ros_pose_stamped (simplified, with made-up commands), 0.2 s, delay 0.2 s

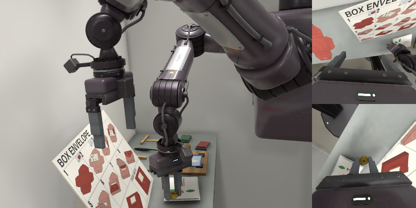R 355 72 66, 0 0 -100, 53 85 0, 26. L 383 270 310, -1 0 -100, 0 -100 0, 110. Base. Camera 24 788 511, 44 -87 -23, -90 -43 -8
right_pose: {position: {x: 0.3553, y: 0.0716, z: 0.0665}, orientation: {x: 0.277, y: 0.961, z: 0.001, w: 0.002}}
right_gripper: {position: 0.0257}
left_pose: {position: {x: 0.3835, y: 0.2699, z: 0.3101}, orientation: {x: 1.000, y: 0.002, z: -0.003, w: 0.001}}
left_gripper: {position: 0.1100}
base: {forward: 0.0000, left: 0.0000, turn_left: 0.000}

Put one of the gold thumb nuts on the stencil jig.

right_pose: {position: {x: 0.3970, y: -0.0232, z: 0.0764}, orientation: {x: -0.002, y: 1.000, z: 0.001, w: 0.001}}
right_gripper: {position: 0.0000}
left_pose: {position: {x: 0.3837, y: 0.2689, z: 0.3109}, orientation: {x: 1.000, y: 0.002, z: -0.003, w: 0.000}}
base: {forward: 0.0000, left: -0.0001, turn_left: 0.000}
